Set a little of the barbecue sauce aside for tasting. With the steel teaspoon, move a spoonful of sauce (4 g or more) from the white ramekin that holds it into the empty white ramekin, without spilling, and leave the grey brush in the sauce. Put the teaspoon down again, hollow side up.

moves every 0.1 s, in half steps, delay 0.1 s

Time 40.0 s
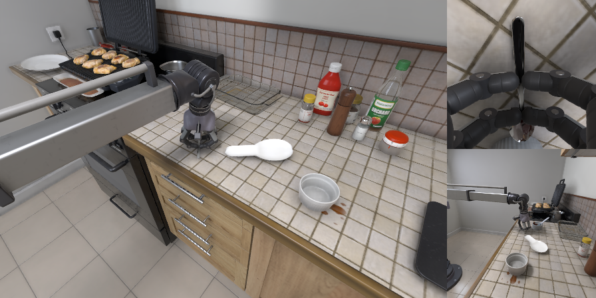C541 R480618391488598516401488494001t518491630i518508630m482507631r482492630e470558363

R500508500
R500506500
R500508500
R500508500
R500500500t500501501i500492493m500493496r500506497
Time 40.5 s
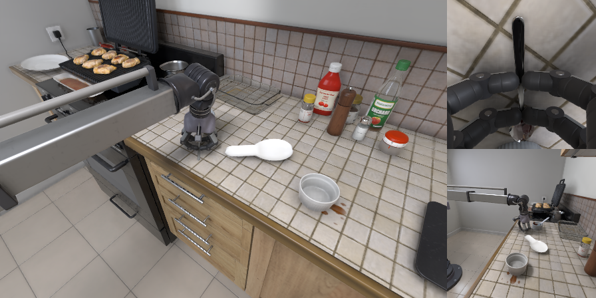C541 R479620391488598516401488494001t518491629i518508630m482507630r482492630e470560363

Rt500500501i500495496m500496498r500504499
hold
hold
Rt500502500i500494496m500494497r500506497
Ri500493496r500507496
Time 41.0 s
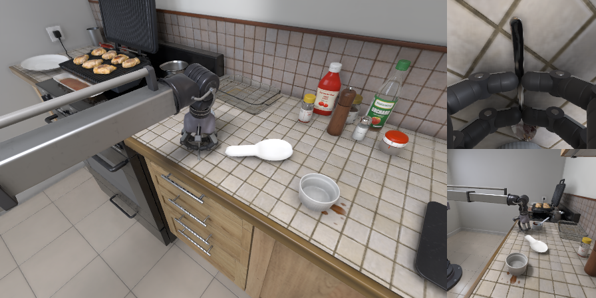C541 R479620391488598516401488494002t518490630i518508629m482507630r482492631e470560363

Rt500503499i500492495m500493496r500508495
hold
Rt500502499i500495497m500495497r500506497
Rt500501500i500499500m500499500r500501500
Rt500499500i500501500m500501500r500499500
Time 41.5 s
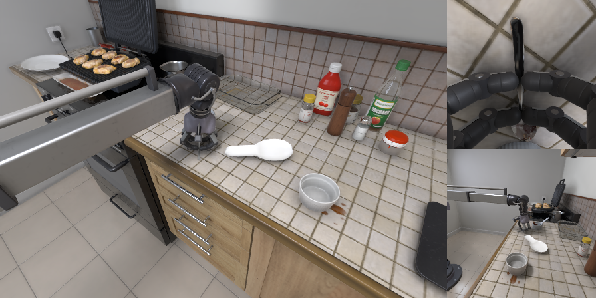C541 R479620391488598516401488494002t518490630i518508629m482507630r482492631e470560363

Rt500498500i500502500m500502500r500498500
Rt500497500i500503500m500503500r500497500
Rt500497500i500503500m500503500r500496500
Rt500493500i500507500m500509500r500492500
Rt500495500i500507501
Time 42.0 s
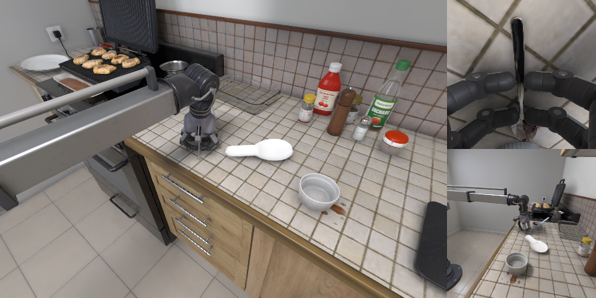C541 R479620391488598516401488494007t518488630i518511629m482510630r482489631e470560363

hold
Rr500497500
Rt500499501
hold
hold
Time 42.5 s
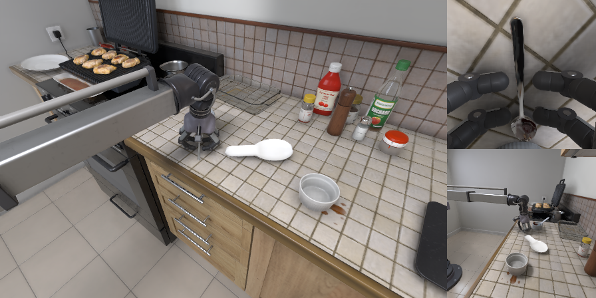C541 R479620391488598516401488494019t518482630i518517630m482518630r482482631e470560363

hold
hold
R500496500
R500492500
hold
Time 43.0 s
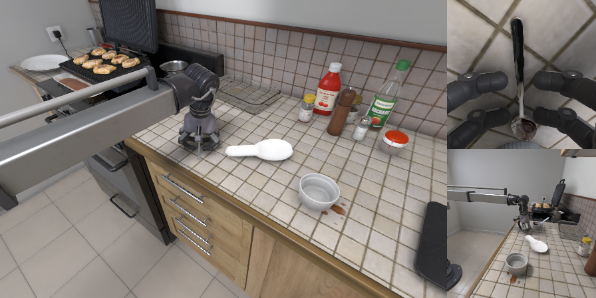C541 R479619391488598516401488494019t518482631i518517630m482518630r482482631e470559363

hold
hold
R501502486499500493500
R503504470496500487500
R502502463496500484500
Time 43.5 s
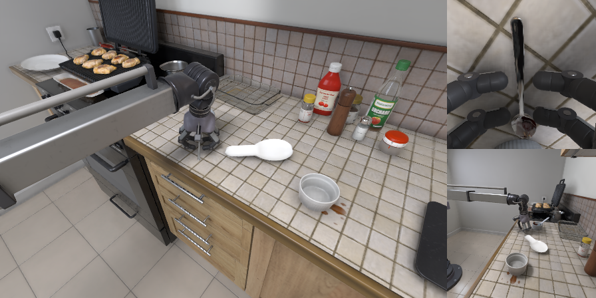C541 R480619390490598516401490494019t518482631i518517630m482518630r482482631e469559362

R501502469498500486500
R501502480499500490500
R500500494
hold
hold
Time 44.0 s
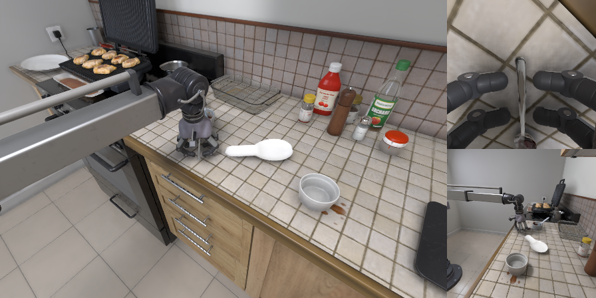C541 R480620384500599514400500494019t518482631i518517630m482518630r482482631e464559356

hold
hold
R500502500
R500504500
R500506500
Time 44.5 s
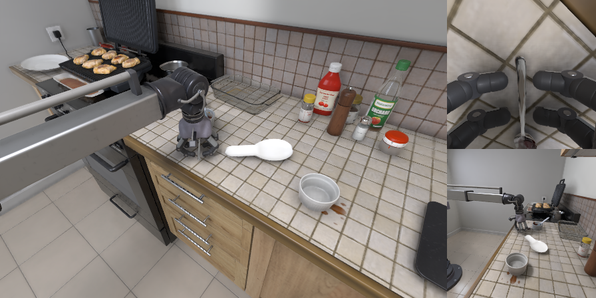C541 R480620384500599514400500494019t518482631i518517630m482518630r482482631e464559357

R500506500
R500508500
R500508500
R500498500i500501501e500498500
hold
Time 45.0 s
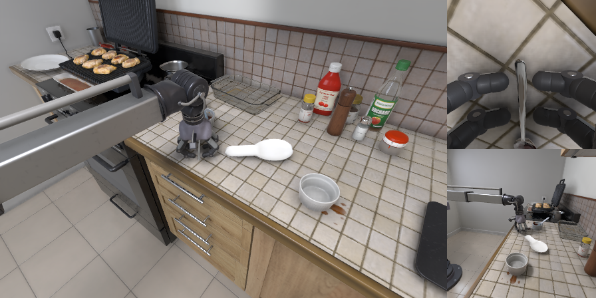C541 R480621384500599514400501494018t518483629i518517629m482518630r482482631e464561357

hold
hold
hold
Rt500505500i500495500m500495500r500505500
hold
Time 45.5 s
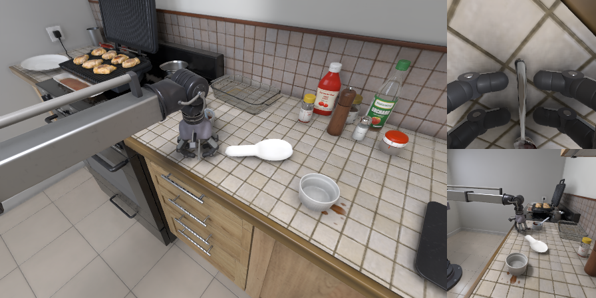C541 R480621384500599514400500494020t518482631i518518631m482518630r482482631e464560357

Rt500505500i500495500r500505500
Rt500503500i500495500m500495500r500505500
Rt500503500i500495500m500495500r500505500
Rt500503500i500495500r500505500
Rt500504500i500495500m500495500r500505500
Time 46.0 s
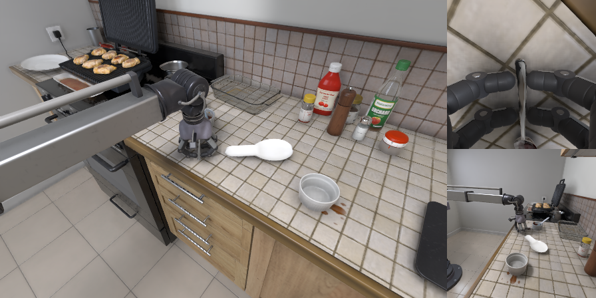C541 R480621384500599514400500494007t518488631i518511631m482511630r482489631e464560357

Rt500501500i500498500m500495500r500505500
Rt500500499m500499500r500501499
Rt500502498i500496497m500497498r500504497
Rt500503497i500494496m500496496r500506495
Rm500496497
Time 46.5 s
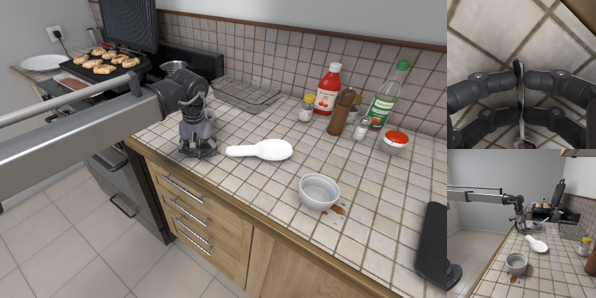C541 R480621384500599514400500494003t518489631i518509631m482508630r482491631e464560357

Ri500495498m500496498
Rr500506496
Ri500496499
hold
hold
